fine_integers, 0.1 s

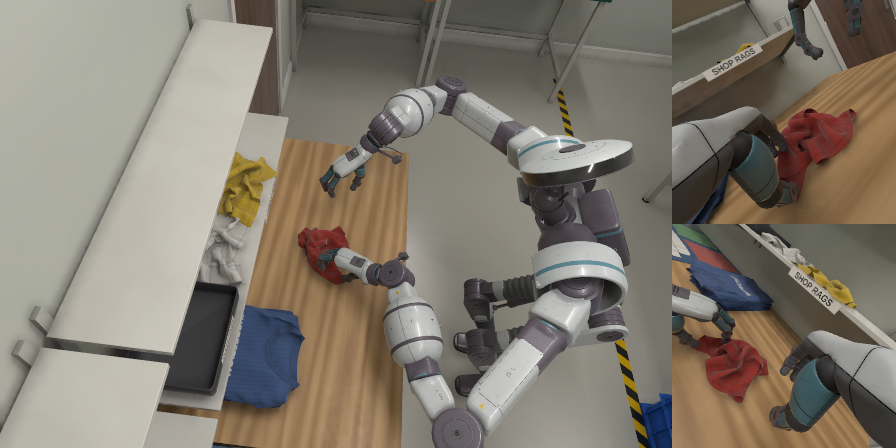R 716 -158 943, 7 2 -100, 88 46 7, 56, tips 21 20 153, 30 96 155, 5 96 155. L 707 73 815, 38 -15 -91, -85 33 -41, 55, tips 21 -20 153, 30 -96 154, 6 -96 155. Base. Camera 713 890 2194, 1 -59 -81, -99 -10 7
71624,-15814,94324,16049,26473,853,5583,2100,1996,15318,3012,9632,15468,530,9606,15450,70719,7314,81546,-16144,23663,-5021,5499,2146,-2040,15282,3005,-9569,15442,563,-9587,15477,0,0,0

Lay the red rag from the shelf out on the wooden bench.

73264,-12308,93022,15533,26929,664,5698,2100,1896,15318,3009,9658,15469,530,9706,15450,70719,7388,81148,-16128,23652,-5042,6361,2080,-1150,15310,3003,-9581,15442,566,-9521,15471,-9,2,-2
